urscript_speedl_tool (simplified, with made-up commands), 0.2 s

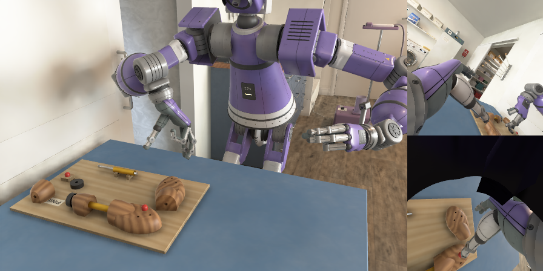R -102 402 801, -25 88 -40, 86 40 33, 96, tips 15 -12 123, 23 106 124, 6 106 125, -10 40 66. L 250 329 722, -98 14 14, 18 41 90, 96, tips 15 12 123, 23 -106 124, 6 -106 125, -10 -40 66. Base. Camera 559, 0 41 91, 100 1 0

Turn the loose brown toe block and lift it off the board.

right: speedl(in_tool([-0.020, 0.018, 0.056, -0.69, 0.36, 1.24]), a=5)
right: rq_move(0)
right: set_thumb([0.000, 0.000, 0.000])
right: set_index([0.000, 0.000, 0.000])
right: set_middle([0.000, 0.000, 0.000])
right: set_ring([0.000, 0.000, 0.000])
left: speedl(in_tool([0.000, 0.000, 0.000, 0.00, 0.00, 0.00]), a=5)
left: rq_move(0)
left: set_thumb([0.000, 0.000, 0.000])
left: set_index([0.000, 0.000, 0.000])
left: set_middle([0.000, 0.000, 0.000])
left: set_ring([0.000, 0.000, 0.000])
set_base([0.000, 0.000, 0.00])
